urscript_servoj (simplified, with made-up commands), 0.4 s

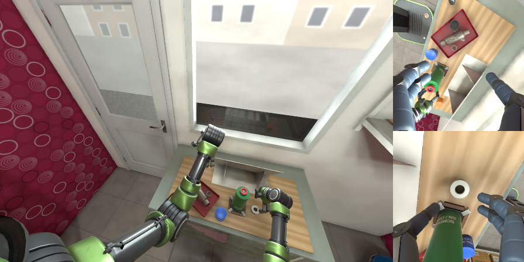R joints 22 -1 93 24 -60 140, 499 -347 124, -1 1 -100, -98 -20 0, 62, tips 0 -40 146, 12 39 146, -12 39 147. L joints -29 31 99 -24 -96 -151, 599 -16 416, 0 0 -100, 98 18 0, 93, tips 0 56 146, 12 -55 147, -12 -54 147. Torso joints 828. Base. Camera 118 5 1022, 75 6 -66, 8 -100 0
right: servoj([0.3838, -0.0134, 1.6199, 0.4260, -1.0416, 2.4520])
right: rq_move(129)
right: set_thumb([0.000, -0.040, 0.146])
right: set_index([0.012, 0.039, 0.146])
right: set_middle([-0.012, 0.039, 0.147])
left: servoj([-0.5084, 0.5385, 1.7340, -0.4254, -1.6821, -2.6312])
left: rq_move(67)
left: set_thumb([0.000, 0.056, 0.146])
left: set_index([0.012, -0.055, 0.147])
left: set_middle([-0.012, -0.054, 0.147])
set_torso([0.828])
set_base([0.000, 0.000, 0.0000])

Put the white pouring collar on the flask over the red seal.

right: servoj([0.3702, 0.0011, 1.4405, 0.4197, -0.8554, 2.4590])
right: rq_move(128)
right: set_index([0.012, 0.040, 0.147])
right: set_middle([-0.012, 0.040, 0.147])
set_base([0.000, 0.000, -0.0003])
